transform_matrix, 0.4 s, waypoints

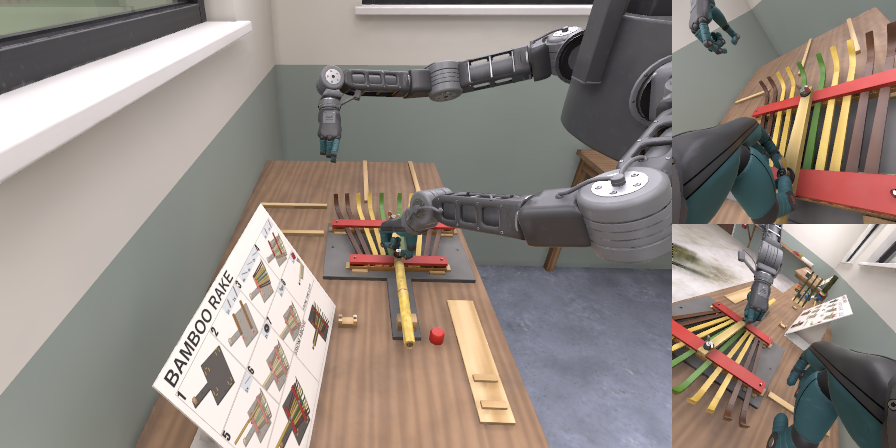R 666 -152 180, 0 0 -100, 0 100 0, 25, tips 16 19 106, 16 75 108, 6 43 74, -10 40 66. L 495 119 43, 0 0 -100, -58 82 0, 4, tips 18 -34 106, 18 -61 107, 6 -44 67, -10 -41 60. Base. Camera 621 937 650, 3 -84 -54, -100 -4 0
right matrix: -1.000 0.002 -0.003 0.666 0.002 1.000 -0.003 -0.152 0.003 -0.003 -1.000 0.180; gripper: 0.025; thumb: 0.016 0.019 0.106; index: 0.016 0.075 0.108; middle: 0.006 0.043 0.074; ring: -0.010 0.040 0.066
left matrix: -0.816 -0.579 -0.002 0.495 -0.579 0.816 0.000 0.119 0.002 0.001 -1.000 0.043; gripper: 0.004; thumb: 0.018 -0.034 0.106; index: 0.018 -0.061 0.107; middle: 0.006 -0.044 0.067; ring: -0.010 -0.041 0.060
base: 0.000 0.000 0.000

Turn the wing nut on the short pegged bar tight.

right matrix: -1.000 0.002 -0.004 0.665 0.002 1.000 -0.003 -0.152 0.004 -0.003 -1.000 0.180; middle: 0.006 0.043 0.075
left matrix: -0.990 -0.138 -0.001 0.496 -0.138 0.990 0.004 0.117 0.000 0.004 -1.000 0.042; thumb: 0.017 -0.033 0.106; index: 0.018 -0.062 0.107; middle: 0.006 -0.043 0.071; ring: -0.010 -0.041 0.063
